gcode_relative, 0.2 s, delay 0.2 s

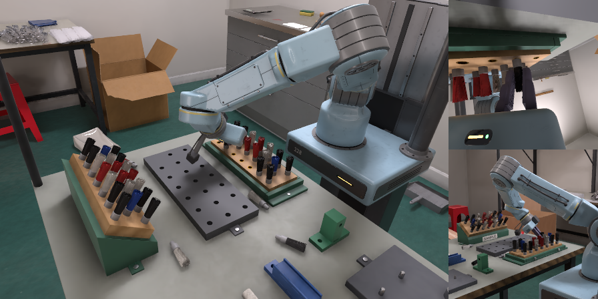R 440 -98 861, -58 -33 -75, 47 -88 3, 13. Base. Camera 879 525 1307, -49 -69 -53, -82 56 3

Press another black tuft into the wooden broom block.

G91 G1 X0.0 Y0.0 Z-2.4 A0.0 B0.0 C0.0 S0.0
